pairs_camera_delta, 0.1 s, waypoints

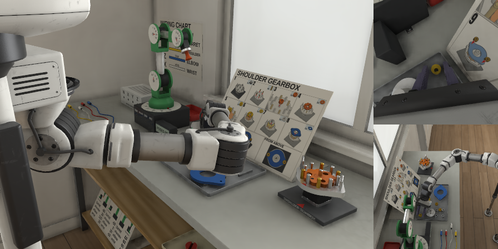R 56 58 1293, -16 43 89, 97 -10 23, 36. Base. Camera 538, 0 -93 -36

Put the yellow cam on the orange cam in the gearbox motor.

position x=+0 y=+0 z=+0 rotation rx=+0.0 ry=-0.5 rz=+0.2 grip=-25 | base forward=+0 left=+0 turn_left=+0.0
